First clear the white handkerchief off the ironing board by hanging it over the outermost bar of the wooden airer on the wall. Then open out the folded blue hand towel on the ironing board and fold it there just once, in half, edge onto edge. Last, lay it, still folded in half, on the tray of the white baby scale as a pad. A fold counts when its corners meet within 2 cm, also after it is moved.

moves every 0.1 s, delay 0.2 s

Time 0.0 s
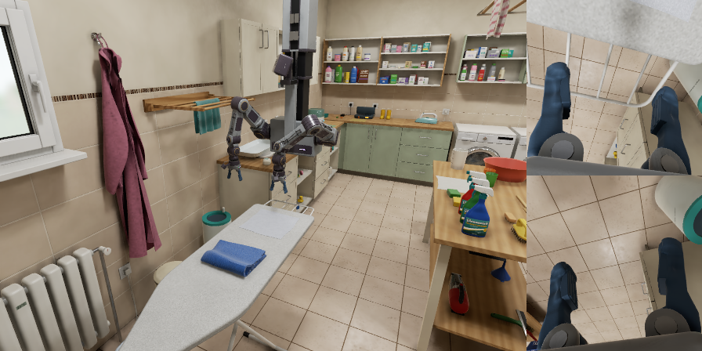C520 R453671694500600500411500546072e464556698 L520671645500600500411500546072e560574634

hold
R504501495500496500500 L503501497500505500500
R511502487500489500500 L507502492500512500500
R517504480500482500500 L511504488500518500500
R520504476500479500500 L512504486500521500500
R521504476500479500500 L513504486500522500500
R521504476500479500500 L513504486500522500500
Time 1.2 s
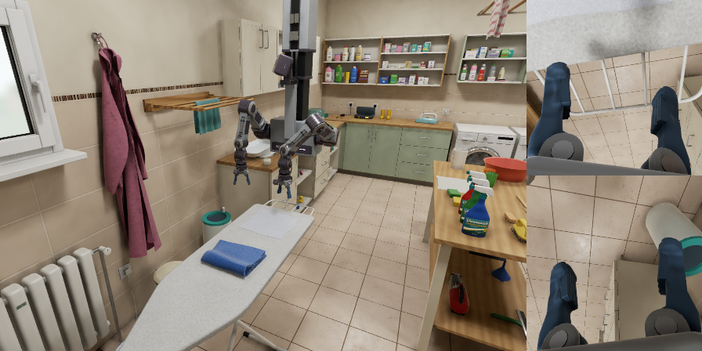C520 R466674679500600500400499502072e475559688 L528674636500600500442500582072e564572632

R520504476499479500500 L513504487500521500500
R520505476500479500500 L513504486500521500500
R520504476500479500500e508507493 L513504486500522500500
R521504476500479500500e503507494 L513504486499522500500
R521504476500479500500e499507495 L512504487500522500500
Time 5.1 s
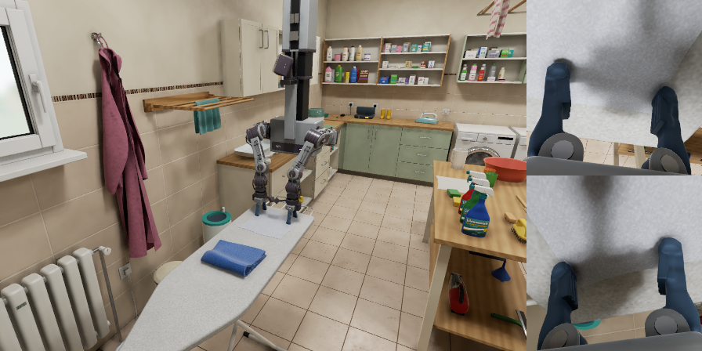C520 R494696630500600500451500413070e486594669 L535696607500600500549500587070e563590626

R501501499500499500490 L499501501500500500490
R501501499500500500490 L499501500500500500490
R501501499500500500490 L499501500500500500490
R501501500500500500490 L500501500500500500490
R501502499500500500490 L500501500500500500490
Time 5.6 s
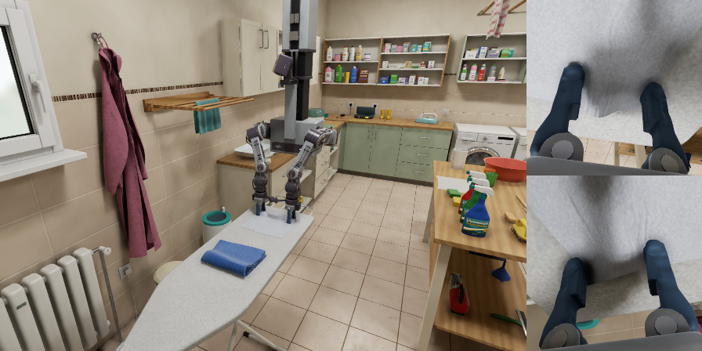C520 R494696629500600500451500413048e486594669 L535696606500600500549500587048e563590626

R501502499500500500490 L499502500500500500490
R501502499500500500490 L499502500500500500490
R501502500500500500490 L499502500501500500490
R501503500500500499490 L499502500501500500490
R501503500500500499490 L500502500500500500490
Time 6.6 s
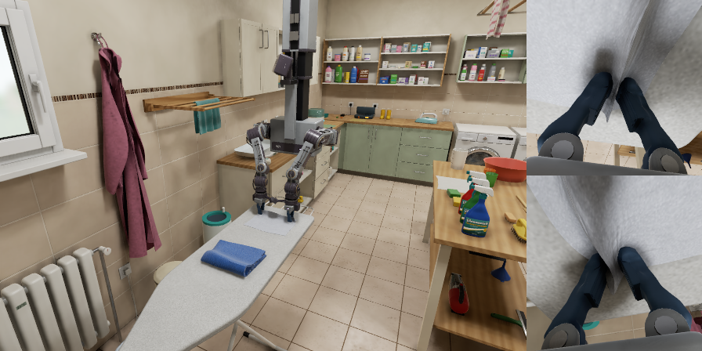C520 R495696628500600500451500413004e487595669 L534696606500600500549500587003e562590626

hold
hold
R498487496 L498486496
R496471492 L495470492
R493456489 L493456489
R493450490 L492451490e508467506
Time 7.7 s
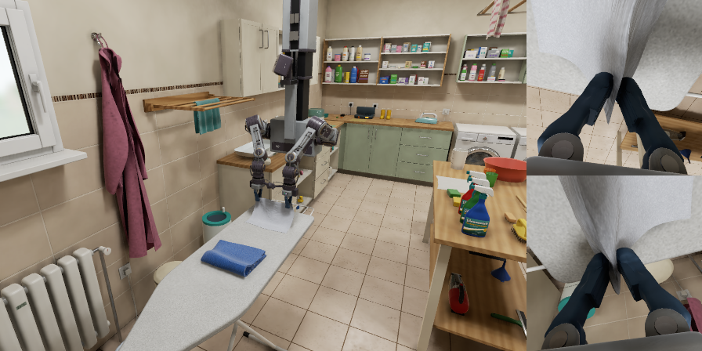C520 R490672624498600496451496413003e485579672 L530672602498600497549504587003e565575629

R485435504492499504500e495455532 L487436505492499504500
R485435505493499505500e497460533 L487435505492499504500
R485436505493499505500 L487435505492499504500
R486436504493499505500 L487436505492499504500
R486435503492499504500 L487436504492499504500
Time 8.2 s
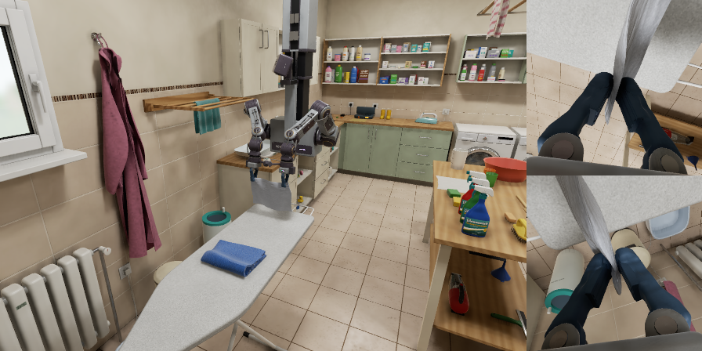C520 R485647625493599485453484413003e484559685 L525647604492599486547516587003e571557640

R487435501492499504500 L488435502492499504500
R488435499492499505500 L489434500492499504500
R489435497492500505500 L491435498492500504500
R490434495491500505500 L491435495491500505500
R491434492490500505500 L492434492490500505500
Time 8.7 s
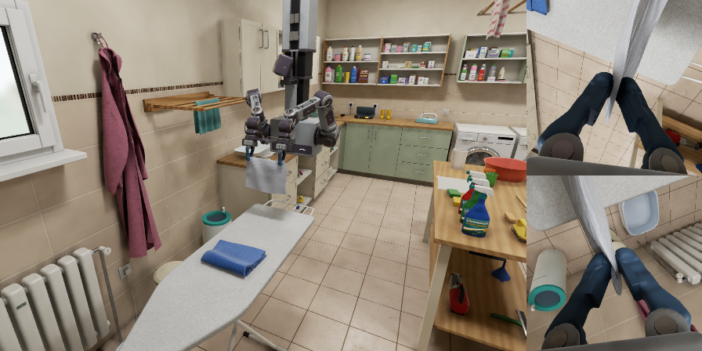C520 R479616626486595472456469416003e485546700 L519615605486595472544531584003e576546653

R493434490490500505500 L493434490490500505500
R494435489490500505500 L494434489490500505500
R494435489490500505500 L494434489490500505500
R494434489490500506500 L494434489490500505500
R494434488490500506500 L494434488490500505500
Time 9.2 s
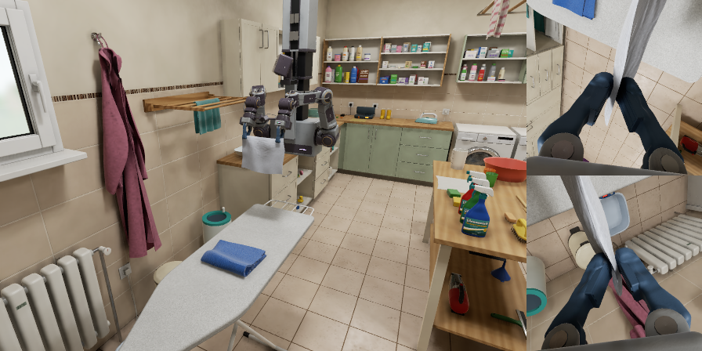C520 R475587622479589459459454421003e491541708 L516587601479589459541546579003e577541663

R494434488490500506500 L494434488489500505500
R494434488490500505500 L494434488489500506500
R494434488490500505500 L494434488489500506500
R494438488490500505500 L494437488490500505500
R496457491493500504500 L495456492493500503500
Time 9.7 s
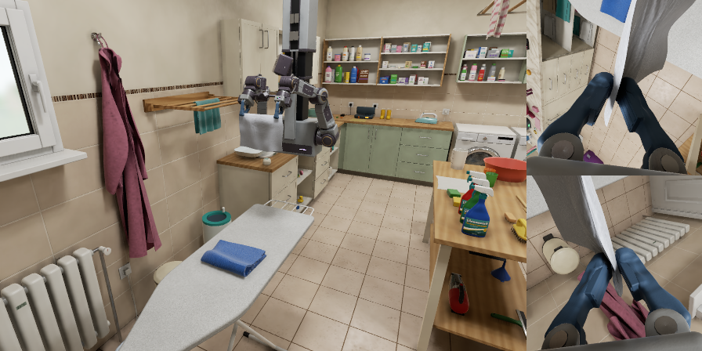C520 R473561618473581448463441428003e497542707 L514561597473581448537559572003e572542668

R498478495 L497478496
hold
hold
hold
hold
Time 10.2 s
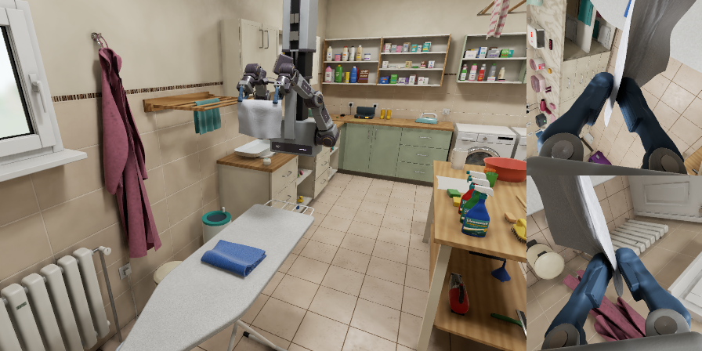C520 R471544615469575441466434434003e497546699 L512544594469575441535567566003e565546663

R500499500 L500499500
R500494500e501494500 L500494500e498495500
R500487500e501486500 L500487500e498488500
R500479500e501479499 L500478500e498480499
R500472500e500478496 L500472499e496478497
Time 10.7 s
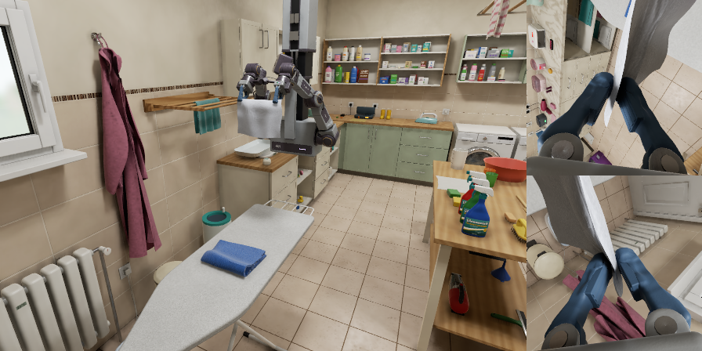C520 R471542615469575441466433434003e497546698 L512542594469574441535567566003e565546663

R500469500e499477494 L500469499e496477496
R500469499e499476495 L499469499e497476496
R500471499e499475497 L499470500e498475498
R500472500e500473500 L500473500e500474500
R500474500e501473502 L500475500e501473501
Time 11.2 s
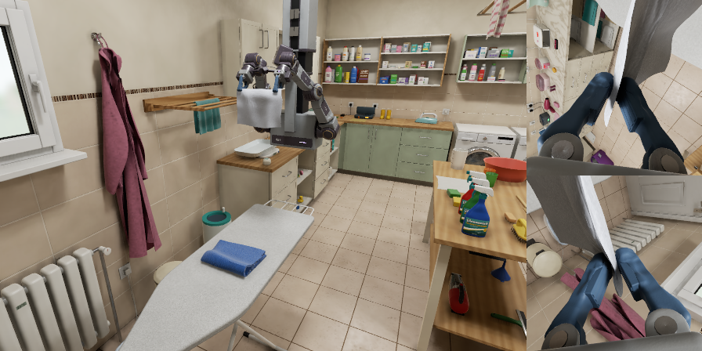C520 R471532615469575441466433434003e497536697 L512531594469574441535567566003e564536662

R500475500e501473502 L500475500e501473501
R500474500e500474500 L500474500e500474500
R500474500e500474500 L500474500e500474500
R500475500e501474501 L500475500e501474501
R500479500e502471505 L500479500e503471504
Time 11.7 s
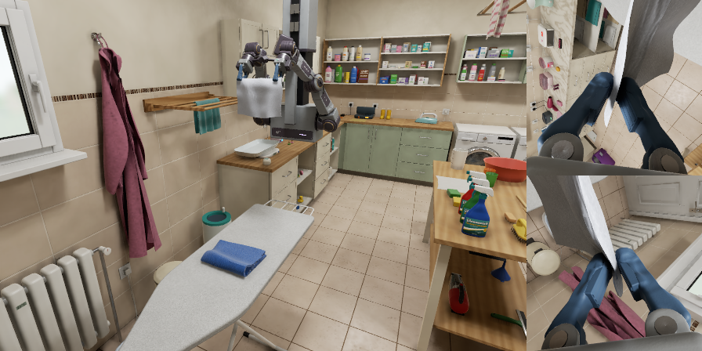C520 R472519615469575441466433434003e497524697 L512518594469574441535567566003e564525662

R500486500e502475507 L500486500e504475505
Re502485505 L500493500
hold
R500499500
hold
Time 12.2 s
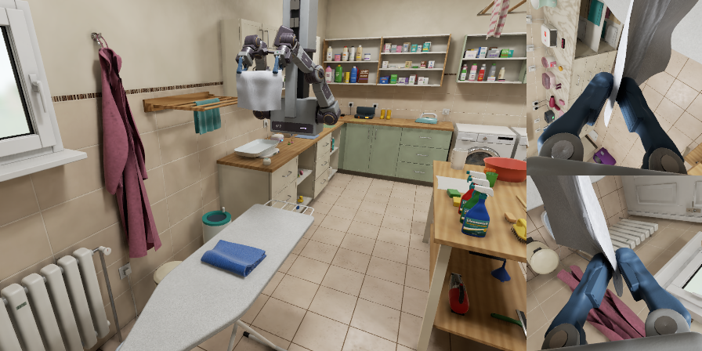C520 R472512615469575441466433434003e498514698 L512512594469574441535567566003e565514663

L500500500
hold
hold
B500500497
B500501492
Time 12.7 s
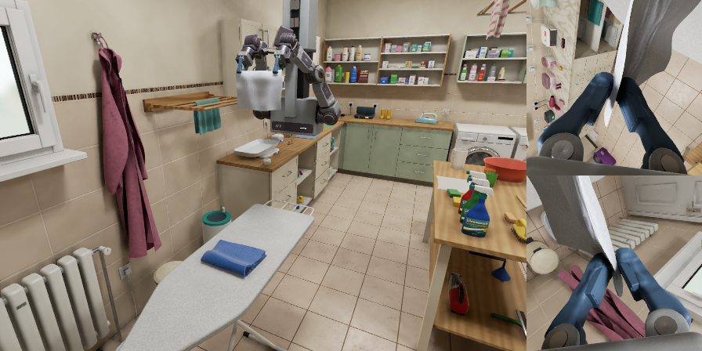C520 R471512615469575441466433434003e498514698 L512512594469574441535567566003e565514663

B500501485
B501501478
B501502471
B501503465
B501503459
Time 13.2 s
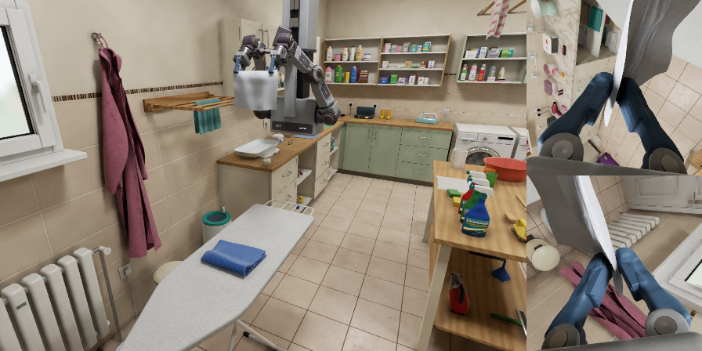C520 R467512619466575442462433436003e497514700 L506512596466575442538567564003e563514662

B502503452
B502504446
B502504441
B502504436
B502505432
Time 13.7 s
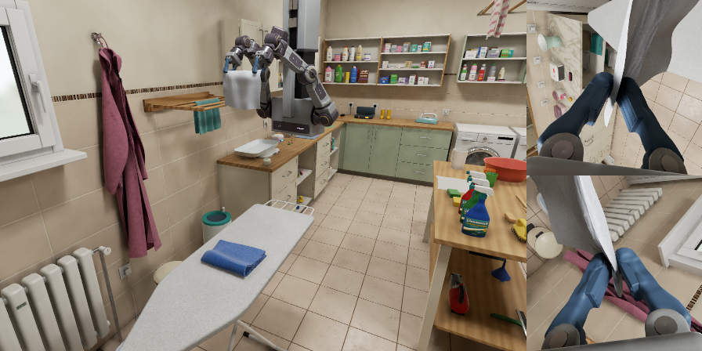C520 R453512633457575449452433443003e496514707 L488512603457575449548567557003e555514659

B502505428
B502505424
B502505420
B502506418
B503506416
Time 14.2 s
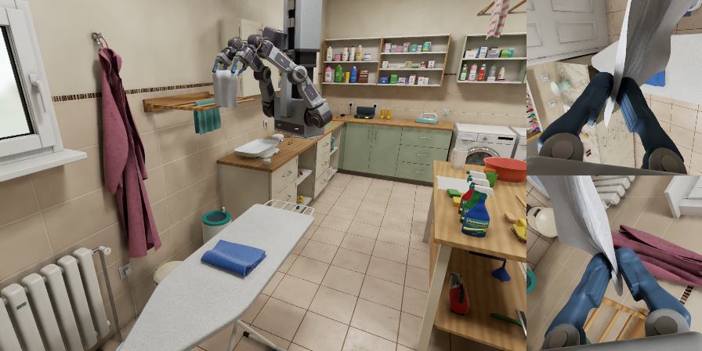C520 R436512659445574462439433457003e497514719 L462512621445575462561567542003e542514658

B503506414
B503506413
B503506413
B503506413
B503506413
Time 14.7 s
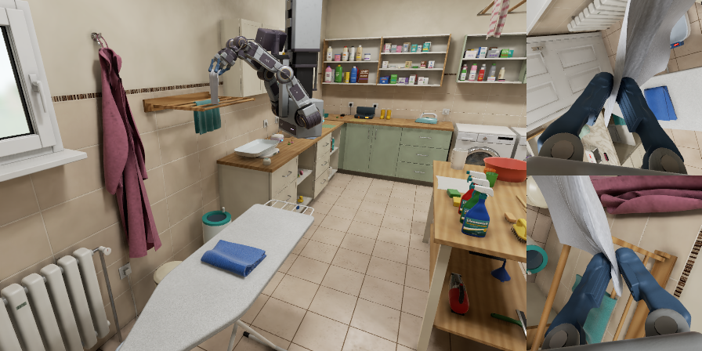C520 R426512690437574478429433476003e502514732 L441512647437575479571567523003e526514660

B502506414
B502506417
B503505419
B503505422
B502505425
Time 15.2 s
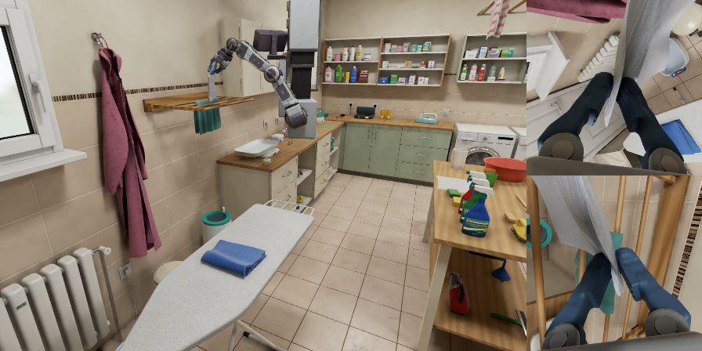C520 R427512731433575501426433502003e512514743 L426512685433575501575567498003e512514667

B502505429
B502505433
B502504438
B502504443
B502504448
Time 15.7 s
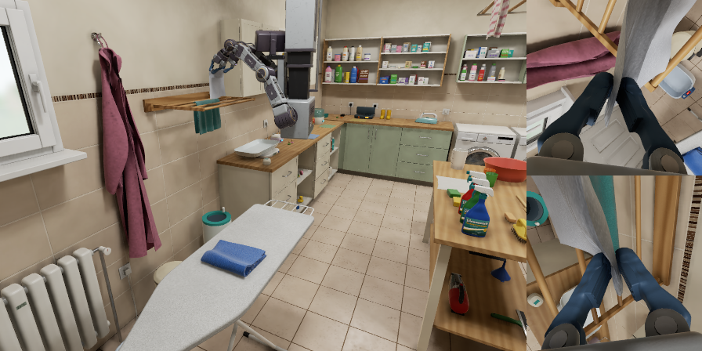C520 R436512760436574519429433521003e522514750 L423512717436575519571567478003e502514677

B501503454
B501503460
B501502467
B501502474
B500501481
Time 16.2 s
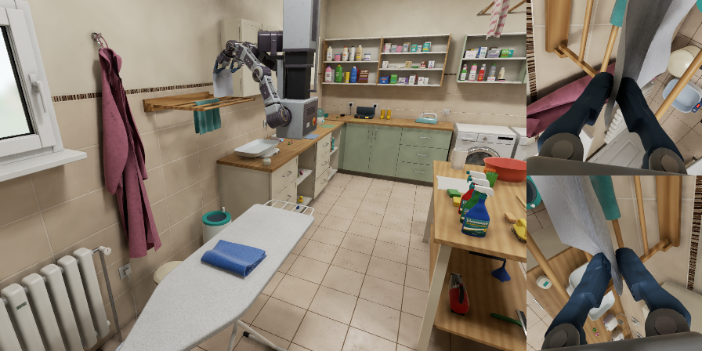C520 R447512778440575530433433533003e530514753 L426512737440575530567567466003e497514685

B500501487
hold
hold
hold
hold
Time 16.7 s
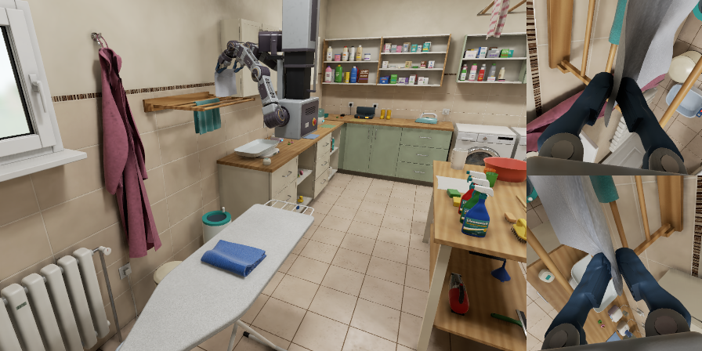C520 R450512783442575533435433537003e533514754 L428512743442574533565567463003e495514688

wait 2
R495515502500498500500 L498515501500498500500
R492531504500497500500 L496531501500496500500
R493546504500497500500 L497546501
R498552501500498501500 L500553500
R502556499501499502500 L503556499501499502500
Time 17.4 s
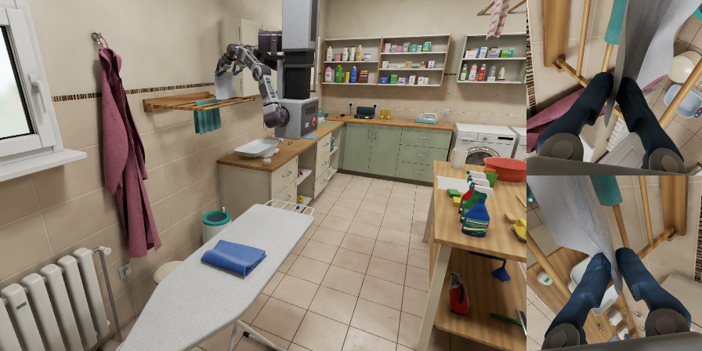C520 R448518784441575531434433535003e534513754 L427518743441575531566567465003e497513686

R505556497502500504500 L506556497502500504500
R511552494503500506500 L512552494503500506500
R518547490504500507500e528491512 L518547491504500507500e503491471
R525540487504500508500e529493520 L526540487504500508500e497494468
R530534485505500509500e527497527 L530534485504500509500e491496467
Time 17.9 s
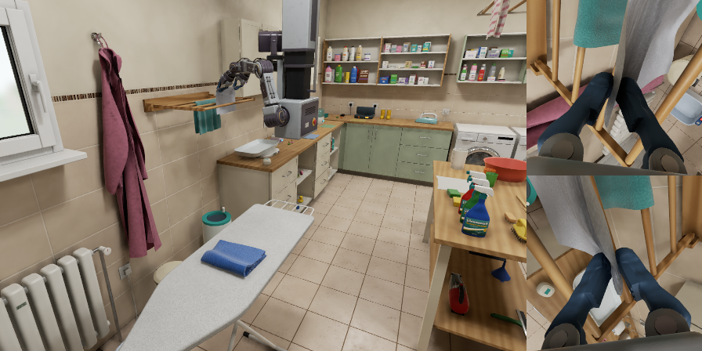C520 R449539783438571532437430533003e545508758 L428539742438571532563570467003e499508675

R530528485506500510500e523500527 L530528484505500510500e490499471
R527526486506499510500e516501522 L526526486505500510500e491500480
R519527490505500508500e505503518 L519527489504500509500e490502491
R512528493503500507500e496504515 L512528493503500507500e487503500
R506521497502500504500e493504510 L506521497e489503504
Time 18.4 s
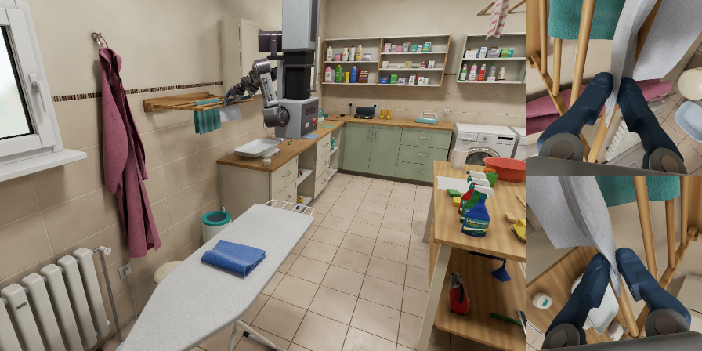C520 R462555777427557538449418526003e557506768 L441555736427558538551582474003e497506662

hold
hold
L500501500
hold
hold
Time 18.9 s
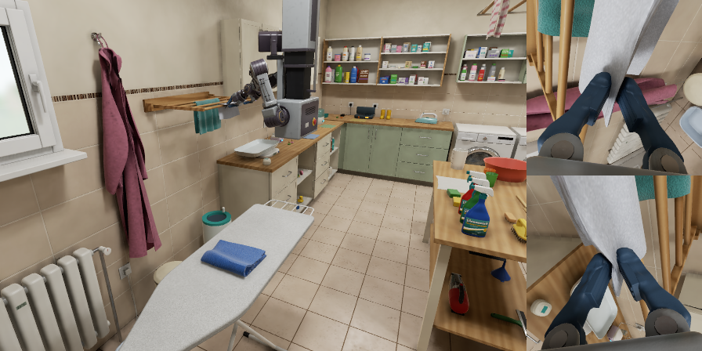C520 R464562775424553539453415524003e555507772 L443562735425553539547585476003e493507662

hold
hold
hold
hold
hold
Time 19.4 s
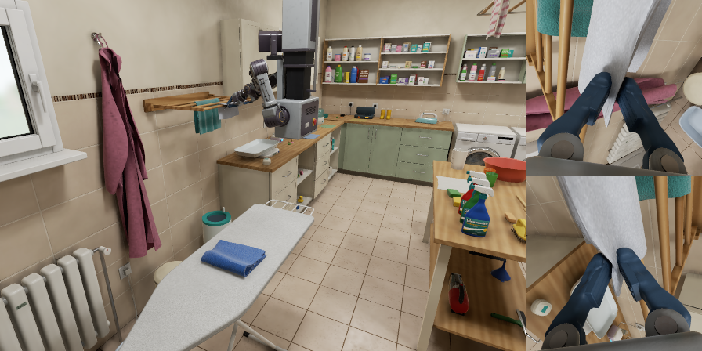C520 R464562775425553539453415524003e555507772 L443562735425553539548585476003e493507662

hold
hold
hold
hold
hold
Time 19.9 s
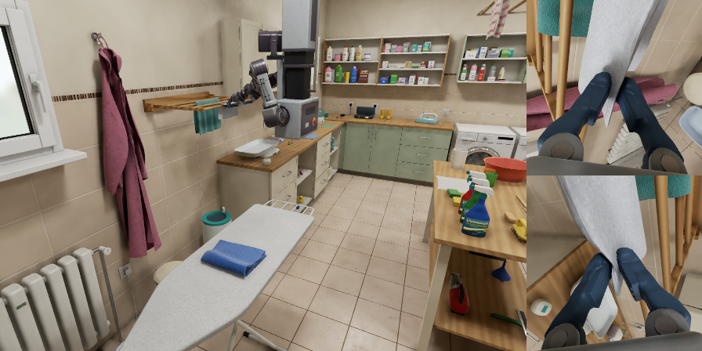C520 R464562775425553539453415524003e555507772 L443562735425553539548585476003e493507662

hold
R500500500500500500529 L500500500500500501530
hold
hold
hold
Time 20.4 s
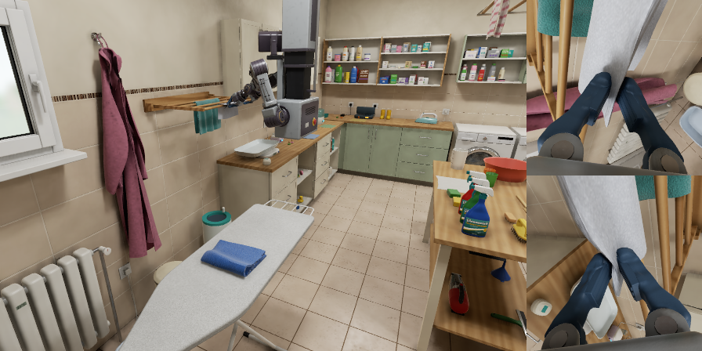C520 R464562775425553539453415524003e555507772 L443562735425553539547585476004e493507662

hold
hold
hold
hold
R505501497499500499511 L505501497499500499510
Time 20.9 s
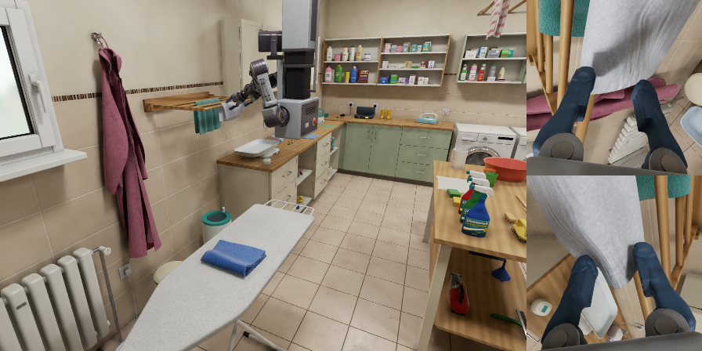C520 R464562775425553539453415524032e555507772 L443562735424553539547585476033e494507663

R517503491498500496500e507501508 L517502491498500496500e495501490
R529506485497500494522e510503515 L529505486497500493521e490503486
R534510483496501493500e507506520 L533510483497499491500e485505487
R532517486493503492500e500508521 L531518485497497490500e482507496
R527528491489508492500e488511521 L525528490499493487500e482508507
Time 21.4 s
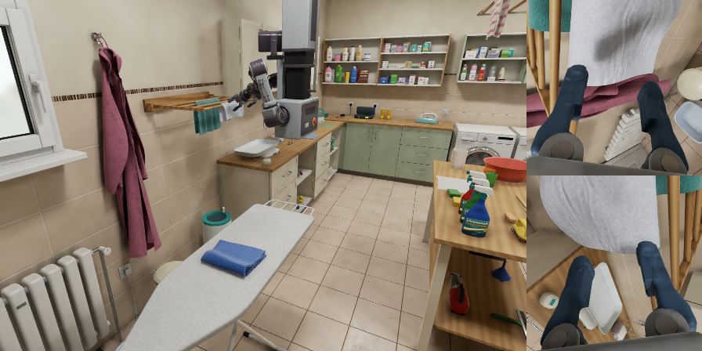C520 R471563772427557537449418526042e557508774 L450563732427557538551582474049e492507660

R521537495486512492500e479512519 L520537494501490485500e483508516
R517544498485515493500e475512514 L516544497503488483500
R515548499484515493500 L514548499503487482500
R515550500484515493500 L513550500503487482500
R515550499483515493500 L513550500503487482500
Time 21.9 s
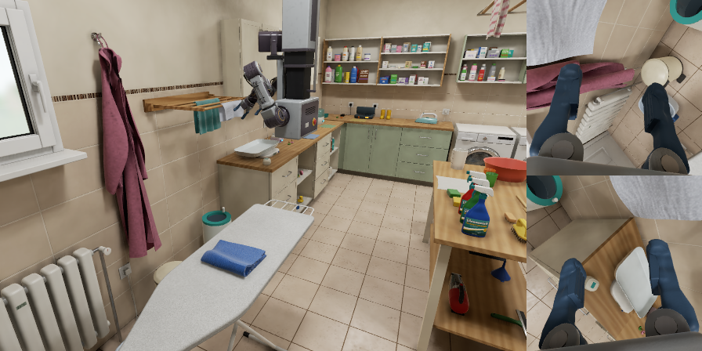C520 R481577769439571536446430547054e553512782 L460577728436571530569570482054e485510662

R515549499484515492500 L513549499503487483500
R515549499483515492500 L513549500503487483500
R515549499484515493500 L513549500503487483500
R515549499484515493500 L514549500503487483500
R514548499485516494500 L514549499503486484500
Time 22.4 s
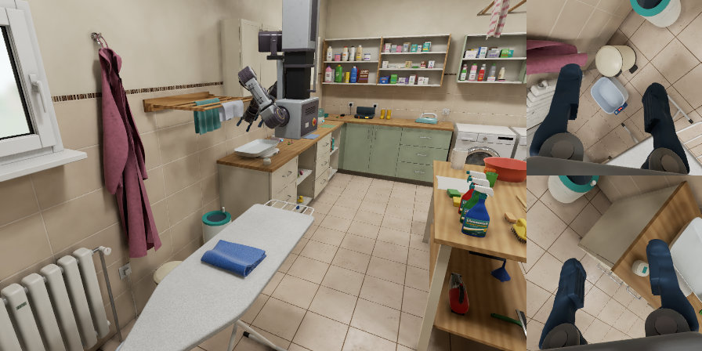C520 R487599769455585528454451574054e543518786 L465599728452585523587550500054e478516673

R514548499487517494500 L513549499502484485500
R514548499489519494500 L513549499501482487500
R515548498491520494500 L513548498500481489500
R515548499491520495500 L514548498500480490500
R514548499492520495500 L514548497500479490500
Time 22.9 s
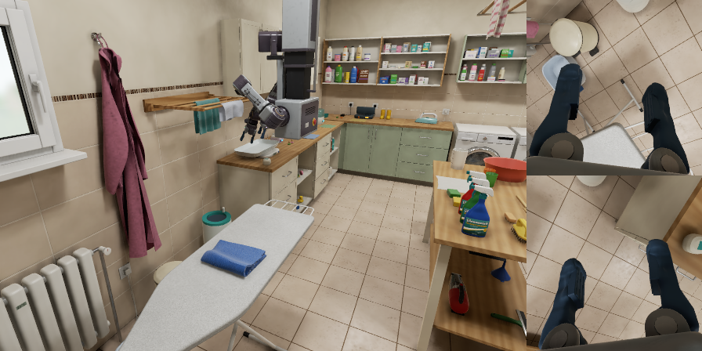C520 R494620768469593520472471592054e533528792 L471621728467593516593529524054e470527683

R514548499492520495500 L514549497500479490500
R514548498492521495500 L514549498500479491500
R514547498492521495500 L514549498500480491500
R515547498492521495500e490542512 L514548498500480490500
R514547498492521495500e494543513 L514548498500480490500
